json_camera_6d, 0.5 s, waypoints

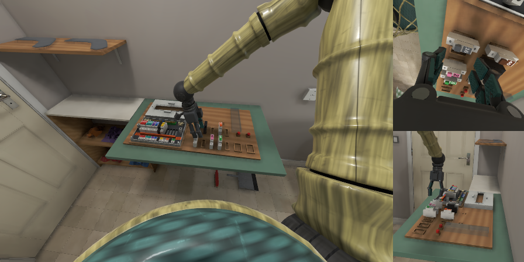R 10 -3 700, 27 70 66, 14 -71 69, 60. Base. Head -12 46. Camera 627, 0 -69 -72
{"arm": {"position": [0.010, -0.003, 0.700], "rotation": [-0.952, 0.092, 0.293, 0.143, -0.712, 0.687], "gripper": 0.060}, "base": [0.000, 0.000, 0.000], "head": [-0.209, 0.802]}

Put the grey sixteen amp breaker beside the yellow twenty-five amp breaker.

{"arm": {"position": [0.011, 0.018, 0.723], "rotation": [-0.952, 0.092, 0.293, 0.143, -0.712, 0.687], "gripper": 0.060}, "base": [0.000, 0.000, 0.000], "head": [-0.209, 0.802]}
